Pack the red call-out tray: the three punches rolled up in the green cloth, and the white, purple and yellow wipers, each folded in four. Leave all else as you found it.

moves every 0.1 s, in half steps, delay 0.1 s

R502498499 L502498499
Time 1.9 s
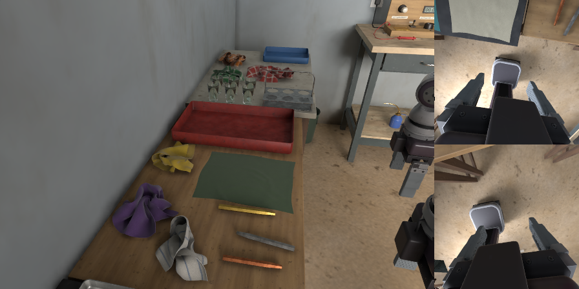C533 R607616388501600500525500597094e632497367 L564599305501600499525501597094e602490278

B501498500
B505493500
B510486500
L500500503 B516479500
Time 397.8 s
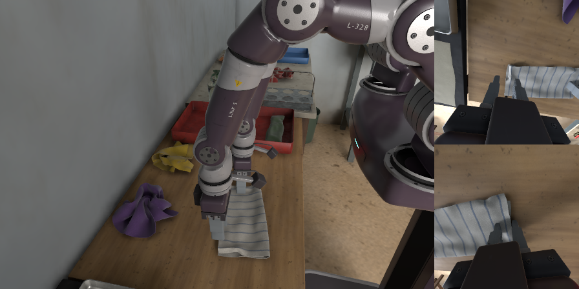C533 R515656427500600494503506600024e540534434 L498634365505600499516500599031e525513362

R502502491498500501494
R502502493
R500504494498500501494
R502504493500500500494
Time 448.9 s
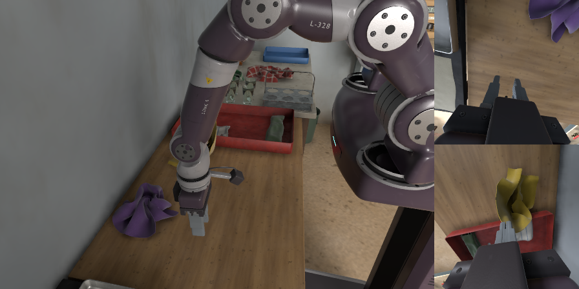C533 R493614472496600502403495525001e542506460 L488634368505600499516500599031e515513364

hold
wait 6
L502498506500504500500
L499498513500508500500
L498498523501516502500
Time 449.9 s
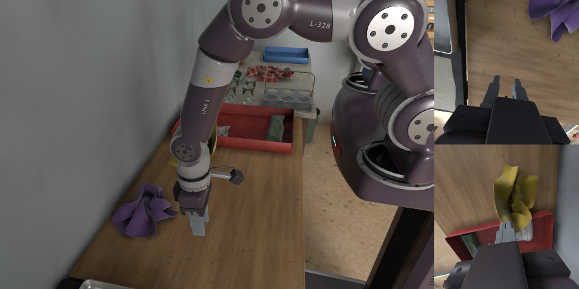C533 R493614472496600502403495525001e542506460 L488634369505600499517500599031e515513365

R502498501 L497500534501522502500
L495500543501528502500
L494500547501532502500
R502498499 L492498550503534503500
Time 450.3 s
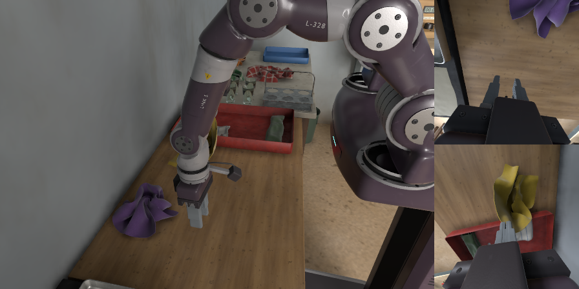C533 R493614472496600502403495525001e542506460 L486634375504600498532500595031e515514370

L493498552503534503497
L495498551501534504500
L495500551501534502500
L494500549502532501500
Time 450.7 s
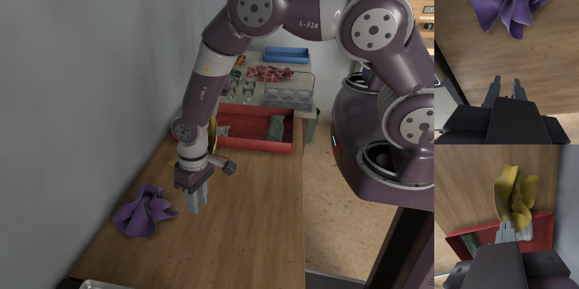C533 R493614472496600502403495525001e542506460 L484634386502600498555501583028e516515376

L492498550503532503500
L493498552503534503500
L493498552503534503500
L494500549501534502500
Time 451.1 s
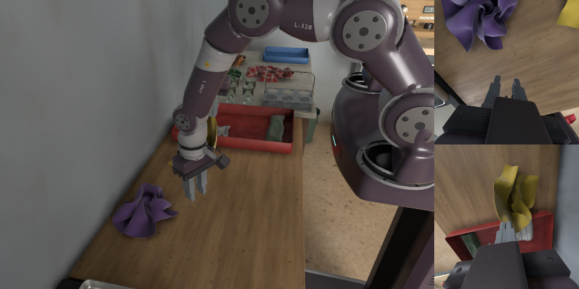C533 R493614472496600502403495525001e542506460 L482634397500600499574501567028e516517383

L492500550501534502500
L493498552503534503500
L493498552503534503500
L494500549501534504500
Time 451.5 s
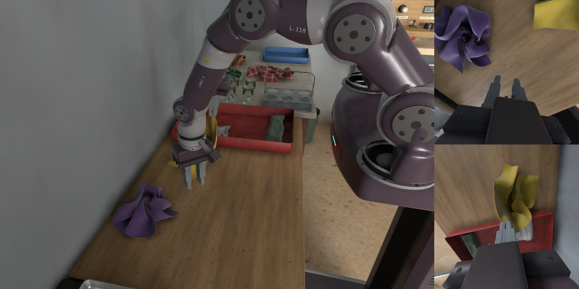C533 R493614472496600502403495525001e542506460 L481635407499600499587501549028e517520389

L494500549501532504500
L492498550503532503500
L492498550502534501500
L495500545502530501500
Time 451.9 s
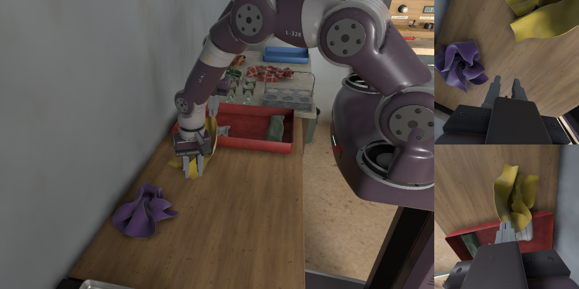C533 R493614472496600502403495525001e542506460 L479635419496600501597503522028e518523394

L496498538503526503500
L496498526501518502500
L498498517501512502500
hold
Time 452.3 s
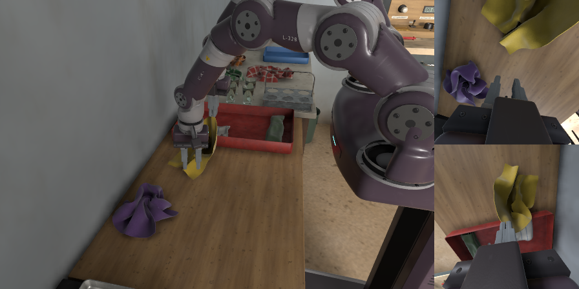C533 R493614472496600502403495525001e542506460 L477635428496600502600504503028e519526398

hold
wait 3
L501498498
hold
hold
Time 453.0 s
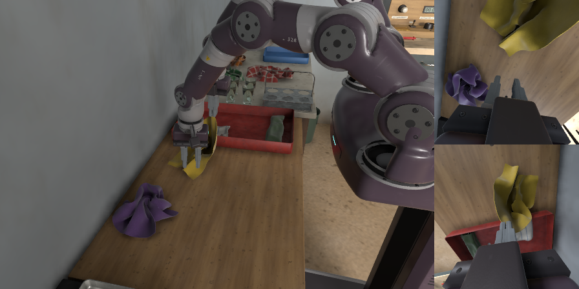C533 R493614472496600502403495525001e542506460 L477635429495600503600505501028e519527398

L502500501500504500500
L502504506500510500500
L503508512499516498500
L502510516498522499500
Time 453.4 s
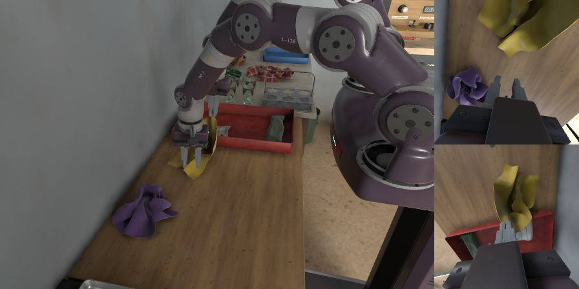C533 R493614472496600502403495525001e542506460 L477636430496600503600504496028e519527399

L504512522498530501500
L504514524500534500500
L505516526499536498500
L505516526498536499500
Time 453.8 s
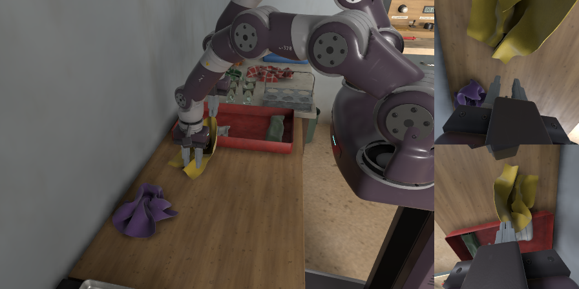C533 R493614472496600502403495525001e542506460 L477639435498600502596503473028e518532402

L503516526498536499500
L504514524498536499500
L504512522500532500500
L503512518500526500500
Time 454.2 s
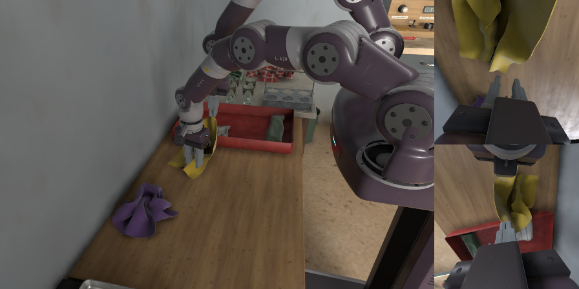C533 R493614472496600502403495525001e542506460 L478643440500600500586500448028e519539405

L503508512500518500500
L502504508500512500500
L503502503500506500500
hold
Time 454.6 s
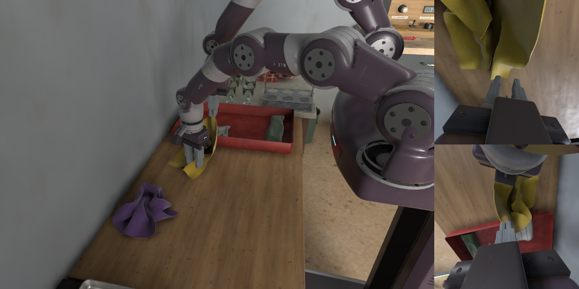C533 R493614472496600502403495525001e542506460 L478645443501600500579499438028e519543407

hold
hold
L499502496501502502497
L499508496501504502500
L499516496502504501500
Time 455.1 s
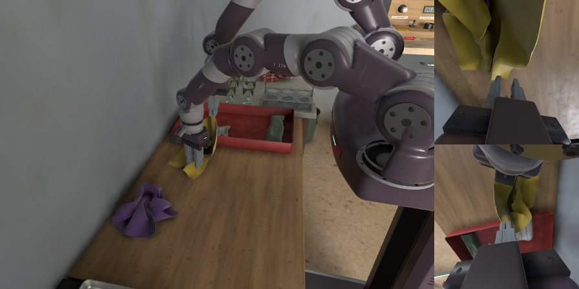C533 R493614472496600502403495525001e542506460 L478645443500600500578500437025e519544407

L498520494502506501500
L498522494501508502500
L497522495501508502500
L497522495502506501500
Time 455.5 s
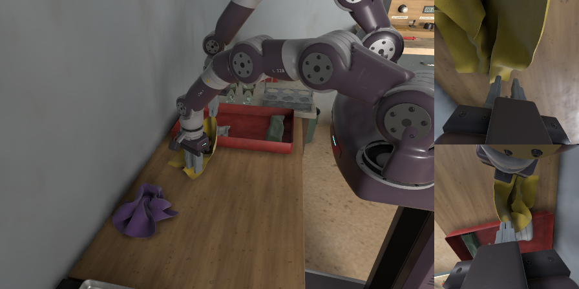C533 R493614472496600502403495525001e542506460 L477650442499600501575501434025e518547407

L498522494502506501500
L499518496
L499512496501504502500
L499504498
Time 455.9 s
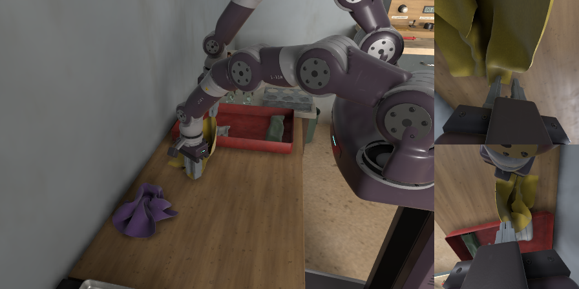C533 R493614472496600502403495525001e542506460 L477655442499600502572502431025e518551406

hold
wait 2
L501500498
L501502498
L501502498
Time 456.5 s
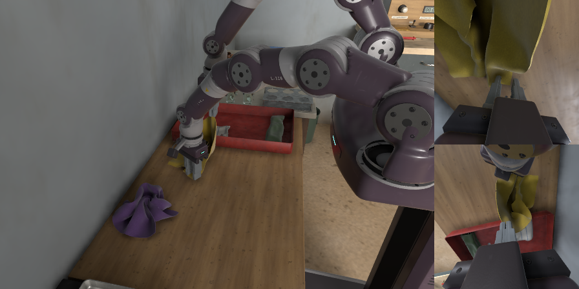C533 R493614472496600502403495525001e542506460 L476655442498600502571503430025e518552406

L502502499
L502504499
L501504498
hold
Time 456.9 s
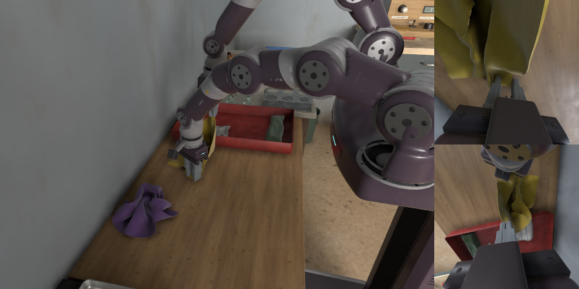C533 R493614472496600502403495525001e542506460 L477657442498600502571503430025e518553406

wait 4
L502500499
hold
L501502498
L501504498
L501504498500500500497
hold
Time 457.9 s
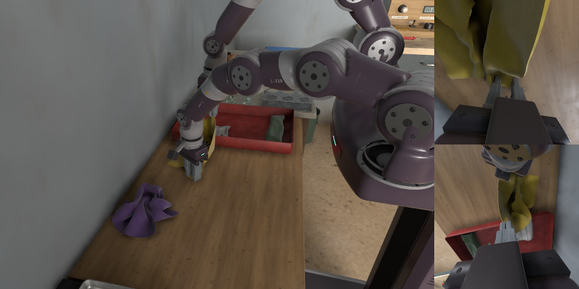C533 R494614472496600502403495525001e542506460 L476657442498600502571503430025e518554406

hold
L503504497500500500500
hold
hold
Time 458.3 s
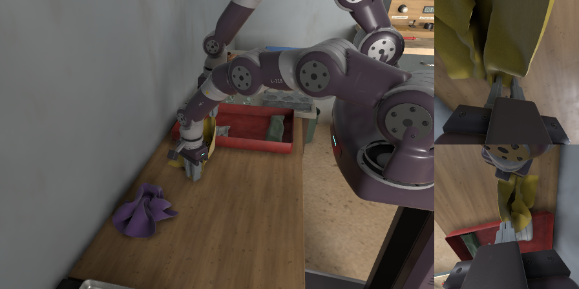C533 R493614472496600502403495525001e542506460 L476657442497600502571503430022e518554406

hold
L503504497500500500503
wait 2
L501504498499500498496
hold
L500502500500500500494
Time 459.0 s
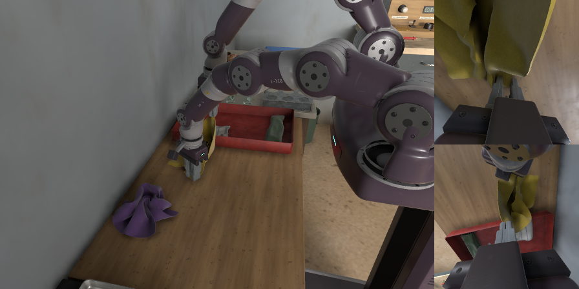C533 R494614472496600502403495525001e542506460 L476657442498600502571503430019e518554406

L499504502
L499504502500500500493
L498504501500500500493
L498504501
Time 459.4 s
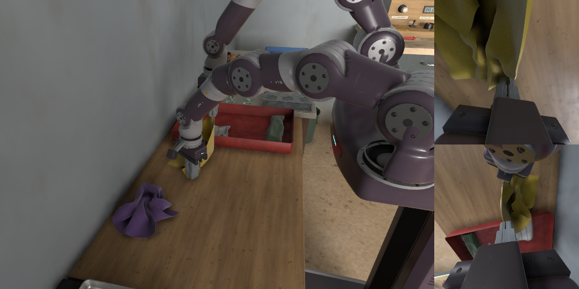C533 R494614472496600502403495525001e542506460 L475657443497600503571504430006e518555406

L498504501
L498504501500500500495
hold
hold
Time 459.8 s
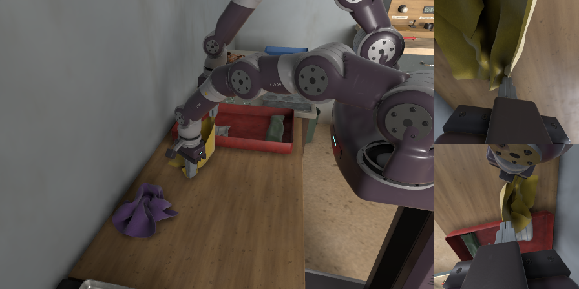C533 R494614472496600502403495525001e542506460 L475657443497600503571504430000e518556406

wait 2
L501496498
L501492498
L502486499
L503478497
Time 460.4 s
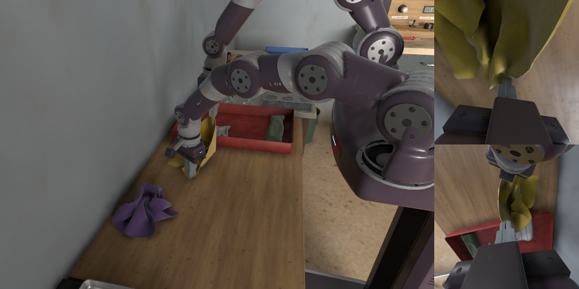C533 R493614472496600502403495525001e542506460 L474656443498600502571503430000e518555406

L501474498
L501476498
L501484498
hold
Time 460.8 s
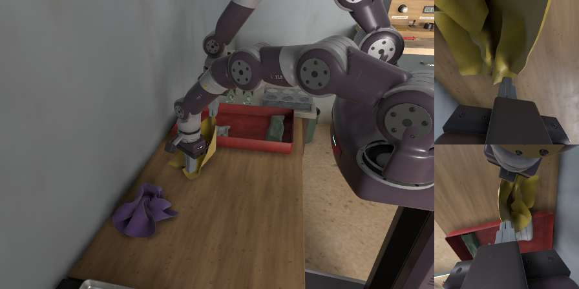C533 R493614472496600502403495525001e542506460 L475651443497600503571504430000e518551406

L502498499
L501498498
L501498498500500500514
L503498495500502500511
L503498495500504500530
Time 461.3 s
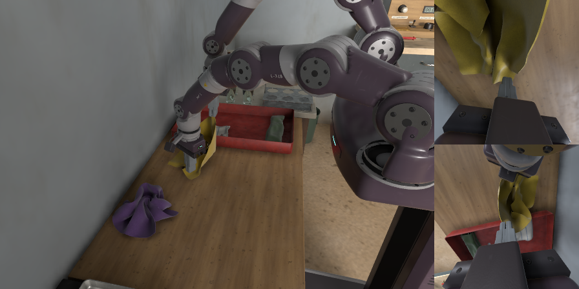C533 R493614472496600502403495525001e542506460 L474651443498600502571503430000e518550406

L504498493500508500500
L504500491500510500521
L504504491500508500500
L503510495
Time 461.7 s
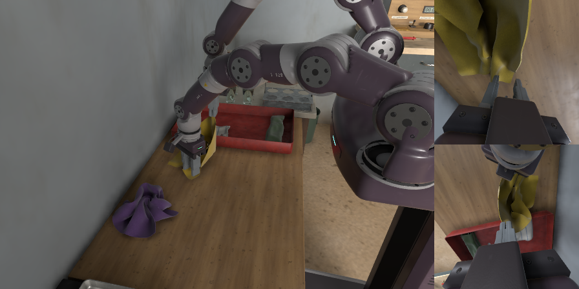C533 R493614472496600502403495525001e542506460 L475651442498600502568503426033e517549406

L501514498
L501514498
L501512498
L501510498
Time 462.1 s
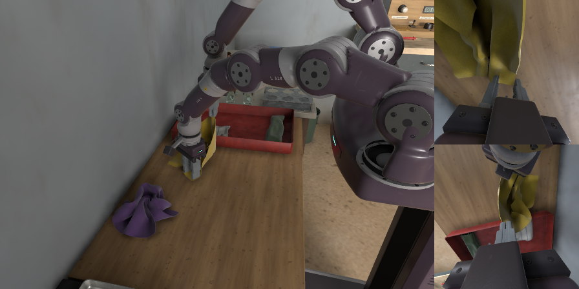C533 R493614472496600502403495525001e542506460 L475654442498600502566503425033e517552406

hold
hold
hold
L501502498
L502504499
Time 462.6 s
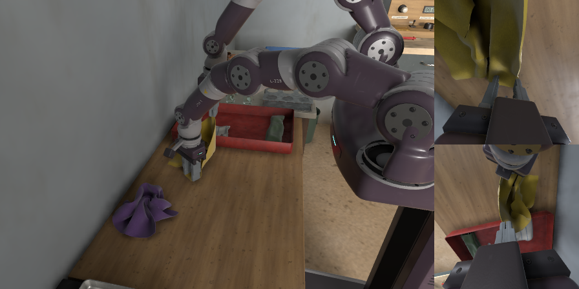C533 R493614472496600502403495525001e542506460 L475656442498600502566503425033e517553406

L502504499
L501504498
L501506498
hold
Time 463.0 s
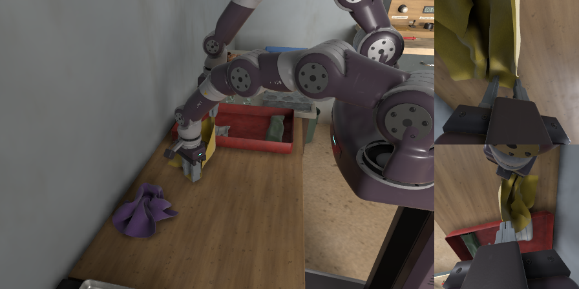C533 R493614472496600502403495525001e542506460 L475657442498600502566503425034e517554406

hold
L501506498500500500495
hold
L500504500500500500490
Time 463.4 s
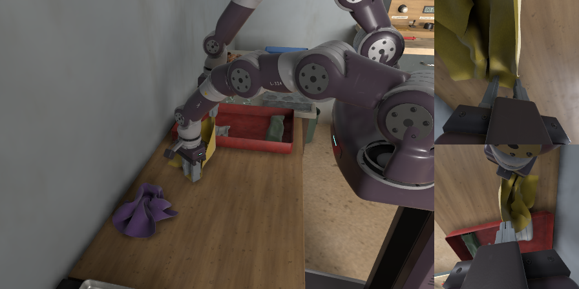C533 R494614472496600502403495525001e542506460 L475657442498600502566503425032e517555406

L497504503
L497504505501500502495
L497504503
L499504502502500499495
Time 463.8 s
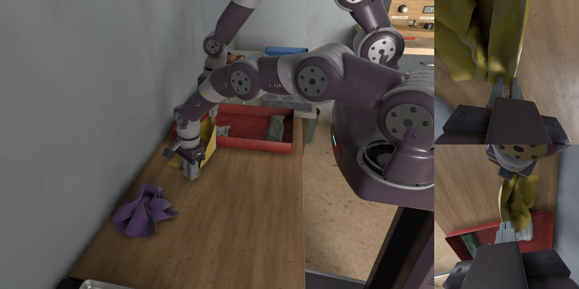C533 R493614472496600502403495525001e542506460 L474657442499600502566502425018e517556406

L499504502
L499504502500500500493
L497504505501500502493
L497502505501500502495
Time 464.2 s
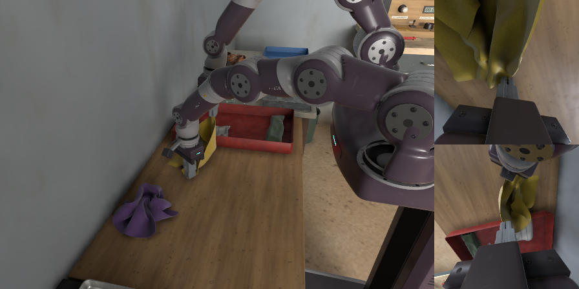C533 R493614472496600502403495525001e542506460 L474657443499600502566502425003e517558406

L499504502
L499504502
hold
hold
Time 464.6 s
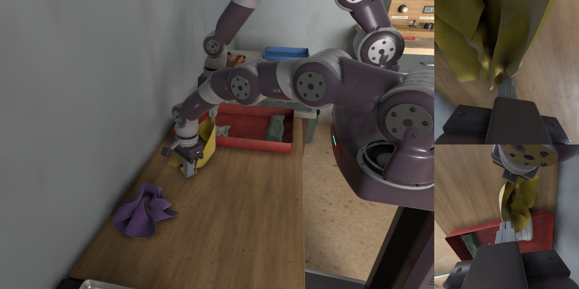C533 R494614472496600502403495525001e542506460 L473657444498600502566502425000e517560406

hold
hold
L501498498
L503498497
L504496499
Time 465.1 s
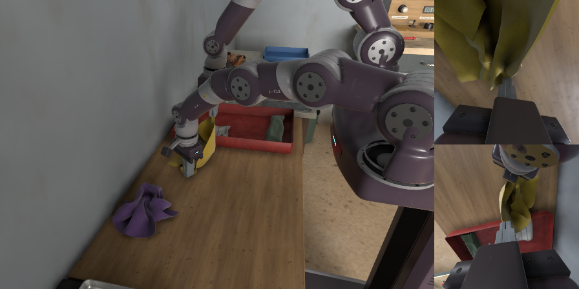C533 R493614472496600502403495525001e542506460 L473657444498600502566503425000e517559406

L506490498
L503488497
L503488497
L503488497
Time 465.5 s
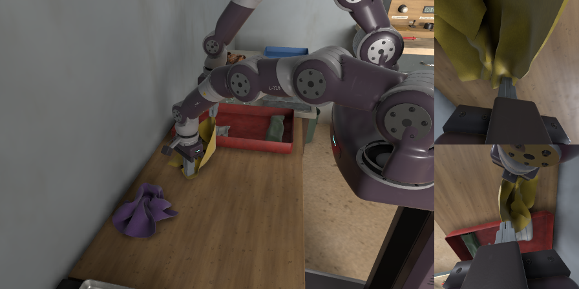C533 R493614472496600502403495525001e542506460 L473656445498600502566503425000e517557407

L505486497
L505490497
L504492499
hold
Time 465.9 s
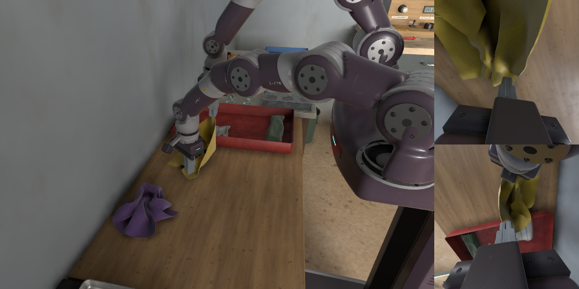C533 R493614472496600502403495525001e542506460 L473654444498600502566503425000e517554407

L501496498
hold
hold
L501496498500504500514
L499496496499510498520
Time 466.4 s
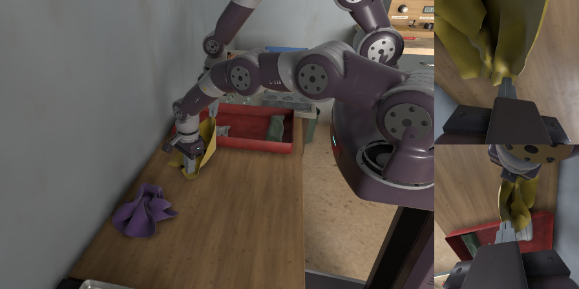C533 R493614472496600502403495525001e542506460 L474653444498600502566503425000e517554407

L496494493499514498500
L497494490498518499505
L498498492498516499500
L498504494498510499500
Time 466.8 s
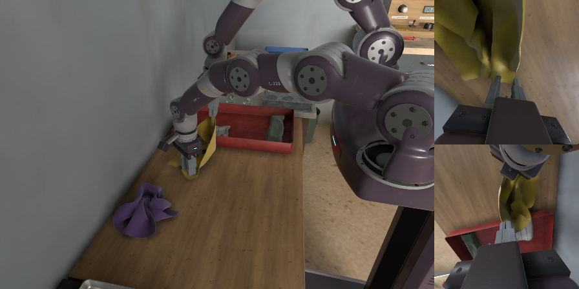C533 R493614472496600502403495525001e542506460 L473652443500600501557501418026e517554406

L501510496
L501514498
L502512499
L502508499
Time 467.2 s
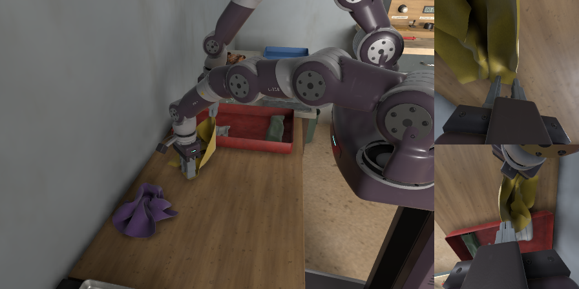C533 R493614472496600502403495525001e542506460 L472655443500600500555500416026e517558406

hold
L503500497
hold
hold
